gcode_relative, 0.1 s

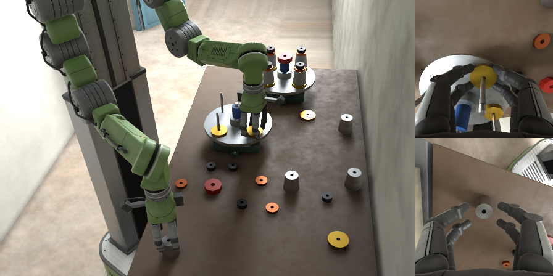R 458 -294 70, 0 0 -100, -75 66 0, 50, tips 19 -33 146, 18 33 146, -18 33 146, -18 -33 146. L 388 161 78, 0 0 -100, 32 -95 0, 32, tips 19 23 146, 18 -25 146, -18 -26 146, -18 23 146. Base. Camera 1071 -732 960, -55 55 -63, 75 65 -8

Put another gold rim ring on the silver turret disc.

T1 G91 G1 X0.0 Y0.0 Z0.0 A0.0 B0.0 C0.0 S50.2
T2 G91 G1 X-0.9 Y0.7 Z-0.4 A0.0 B0.0 C0.0 S16.6
